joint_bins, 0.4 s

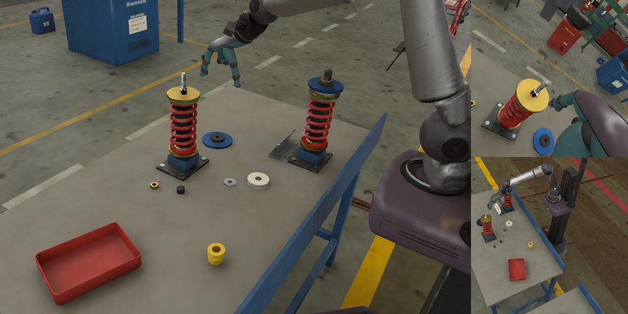R joints -19 30 -31 88 29 31 -20, 650 -21 1065, 0 0 -100, 100 -7 0, 96, tips 15 -12 123, 24 104 125, 6 106 125, -10 41 66, -22 39 60. Torso joints 695. Base. Camera 65 869 1502, 42 -72 -55, -84 -54 7

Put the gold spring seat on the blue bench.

141 161 133 58 128 164 141 255 128 128 128 128 128 128 128 128 128 128 128 128 128 128 128 128 128 128 128
